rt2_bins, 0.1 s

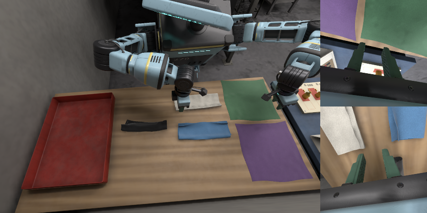R 453 -109 956, 0 0 -100, 100 -1 0, 34. L 487 351 958, 0 32 -95, -100 0 -1, 34. Base. Camera 823 -213 1597, -51 1 -86, 8 100 -4

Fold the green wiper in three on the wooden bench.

0 128 128 128 128 128 128 177 131 137 125 115 128 128 177 128 128 128
